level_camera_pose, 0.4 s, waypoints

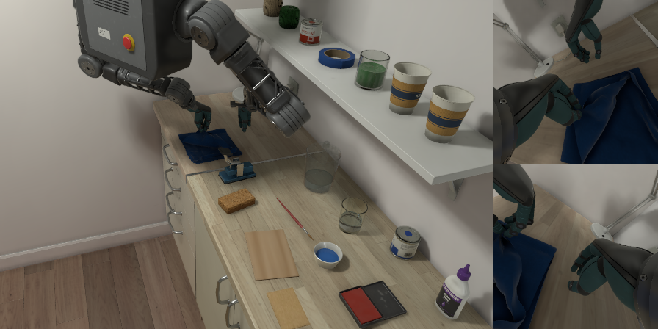R 37 897 1546, 1 100 0, -19 0 98, 20, tips 15 29 124, 21 64 125, 4 65 125, -13 65 121. L -126 902 1519, 1 100 -1, -67 0 -74, 0, tips 15 -42 122, 21 -56 125, 4 -55 124, -13 -52 121. Base. Camera 958, 3 57 82, 100 -6 0
R509724636501600500481500598020t500500500i500500500m500500500r500500500 L468725630501600499433500426000t500500500i500500500m500500500r500500500 B500500500

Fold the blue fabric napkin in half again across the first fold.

Rm500499500 L466723622500600499454499411000t500494498i500505499
